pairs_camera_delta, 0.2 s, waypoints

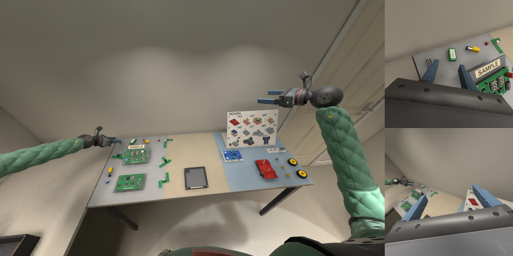R 362 -155 632, -66 -20 73, 72 -46 52, 110. L -577 90 976, 38 3 93, 87 33 -37, 48. Base. Camera 840, 0 -74 -67

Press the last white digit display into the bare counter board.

R: position x=+0 y=+0 z=+0 rotation rx=+0.0 ry=-0.1 rz=+0.1 | L: position x=-30 y=-25 z=+34 rotation rx=+3.0 ry=-6.3 rz=-7.1 | base forward=+0 left=+0 turn_left=+0.0
